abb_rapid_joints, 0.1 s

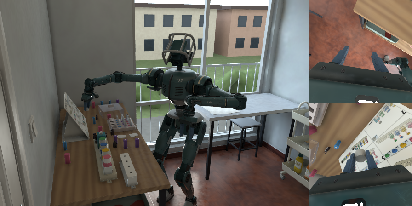R joints 85 71 -82 78 -104 90 -104, 487 -541 184, 8 -20 -98, 94 35 0, 31. L joints 87 71 -83 117 78 -86 27, 444 324 198, 25 5 -97, -31 -94 -13, 70. Torso joints 368. Base. Camera 1619 1010 853, -75 -58 -32, -62 79 1
T_ROB_R: MoveAbsJ [84.6,70.7,-81.9,77.6,-104.4,89.6,-104.2], vmax, fine, tool0;
T_ROB_R: g_MoveTo 30.8;
T_ROB_L: MoveAbsJ [86.8,70.9,-83.1,116.9,78.5,-85.9,27.1], vmax, fine, tool0;
T_ROB_L: g_MoveTo 69.8;
Set_torso [367.7];
Set_base [0.0,0.0,0.0];

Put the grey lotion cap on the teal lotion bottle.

T_ROB_R: MoveAbsJ [90.8,65.2,-91.2,79.8,-101.3,87.5,-99.3], vmax, fine, tool0;
T_ROB_R: g_MoveTo 15.8;
T_ROB_L: MoveAbsJ [84.8,71.0,-81.8,117.0,77.7,-85.6,27.0], vmax, fine, tool0;
Set_torso [372.9];
Set_base [0.0,0.2,0.0];
